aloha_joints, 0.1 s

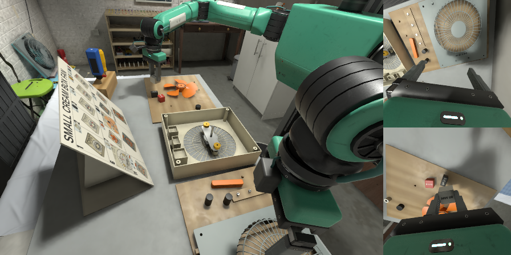R joints 95 54 -101 88 -87 84 12, 643 -377 910, 0 0 -100, 37 -93 0, 35. L joints 94 46 -83 78 90 -100 -3, 686 350 1016, 0 1 -100, 57 82 1, 110. Torso joints 582. Base. Camera 874 393 1302, -39 -64 -66, -89 45 8
[1.638, 0.801, -1.455, 1.355, 1.571, -1.744, -0.051, 1.00, 1.665, 0.940, -1.763, 1.532, -1.516, 1.458, 0.208, 0.32, 0.582, 0.000, 0.000, 0.000]

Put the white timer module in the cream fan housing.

[1.639, 0.801, -1.454, 1.355, 1.572, -1.746, -0.051, 1.00, 1.675, 0.841, -1.774, 1.533, -1.494, 1.451, -0.029, 0.23, 0.581, 0.000, 0.000, 0.000]
